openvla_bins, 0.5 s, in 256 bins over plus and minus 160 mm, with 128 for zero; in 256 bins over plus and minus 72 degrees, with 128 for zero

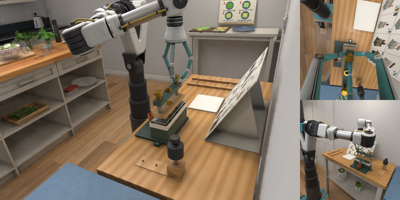R 108 -93 918, 8 89 44, 63 30 -72, 34, tips 0 -24 199, 20 12 199, -21 12 199. Base. Camera 539, -8 -89 -44

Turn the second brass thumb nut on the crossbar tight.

128 128 128 128 129 128 37 128 132 128 125 127 128 131 126 128 128 128 128
